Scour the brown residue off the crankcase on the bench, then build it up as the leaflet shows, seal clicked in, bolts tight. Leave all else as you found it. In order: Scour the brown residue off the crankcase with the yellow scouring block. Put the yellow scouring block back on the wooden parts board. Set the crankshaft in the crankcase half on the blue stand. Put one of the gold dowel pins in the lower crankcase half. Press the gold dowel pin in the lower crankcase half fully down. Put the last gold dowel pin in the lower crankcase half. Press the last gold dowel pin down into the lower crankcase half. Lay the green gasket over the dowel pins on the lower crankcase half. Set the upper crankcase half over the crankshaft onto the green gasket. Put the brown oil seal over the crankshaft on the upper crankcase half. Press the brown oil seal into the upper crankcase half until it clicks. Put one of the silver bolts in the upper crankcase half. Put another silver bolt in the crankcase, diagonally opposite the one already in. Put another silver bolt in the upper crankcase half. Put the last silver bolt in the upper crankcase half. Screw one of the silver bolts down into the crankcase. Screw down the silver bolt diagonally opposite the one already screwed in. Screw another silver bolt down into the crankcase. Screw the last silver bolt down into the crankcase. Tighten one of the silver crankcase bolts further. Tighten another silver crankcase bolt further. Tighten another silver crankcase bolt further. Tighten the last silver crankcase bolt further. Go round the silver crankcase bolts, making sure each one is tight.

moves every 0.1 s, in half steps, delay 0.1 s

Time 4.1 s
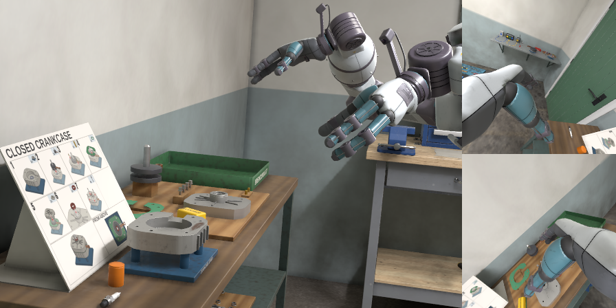C510 R524530771431557454455516588119t521486652i530630654m506630655e613552862 L545543569421561502501497600119t521514652i530370654m506370654e687514541

R500460500e498470494 L498458501e496468495
R498468501e500474494 L498468501e495468495
R498482501499500498500e505480496 L500480500e495470495
R498496499e503494497 L498494501e496482495
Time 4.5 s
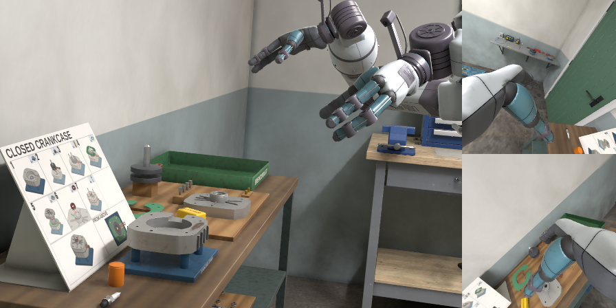C510 R523522771431557455455517588119t521486652i530630654m506630655e613546861 L544535569421561502501497600119t521514652i530370654m506370654e686507540

R498504499
hold
R500496500
hold
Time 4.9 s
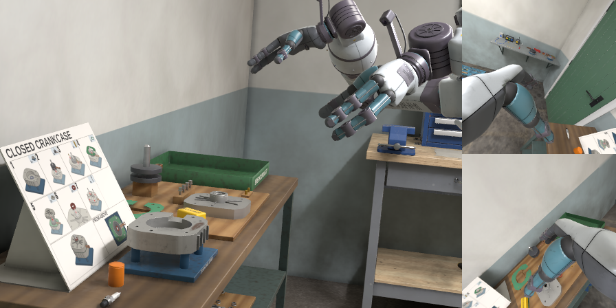C510 R523523771432557454455517588119t521486652i530630654m506630655e613545860 L544535570421561502501497600119t521514652i530370654m506370654e686505539

hold
B500501500
B502504499
B504507498
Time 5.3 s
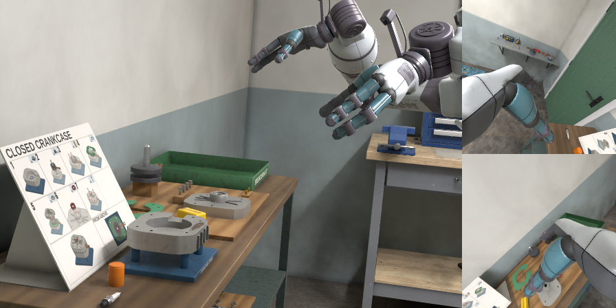C510 R523523771432557454455517588119t521486652i530630654m506630655e613545860 L544535570421561502501497600119t521514652i530370654m506370654e686505539

B507511498
B509515497
B511519496
B513523495
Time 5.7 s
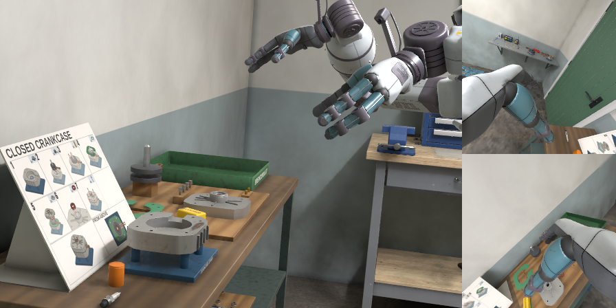C510 R520523768431557455456517588119t521486652i530630654m506630655e612545857 L540535566421561503501497600119t521514652i530370654m506370654e682505535

B515526495
B517529494
B518531493
B519533493
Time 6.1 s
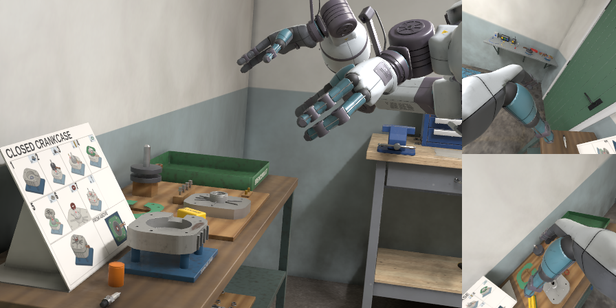C510 R514523760431557456457517589119t521486652i530630654m506630655e607545848 L531535558421561504503497600119t521514652i530370654m506370654e673505526

B521535492
B522538492
B523539491
B523540492
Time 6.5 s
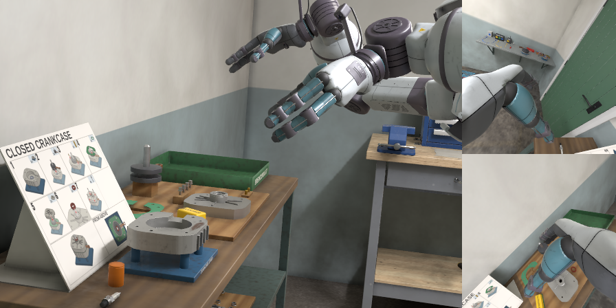C510 R506523750430557457459517590119t521486652i530630654m506630655e601545837 L517535548421561506505497600119t521514652i530370654m506370654e659505513

B524541491
B524542491
B525542491
B524541492
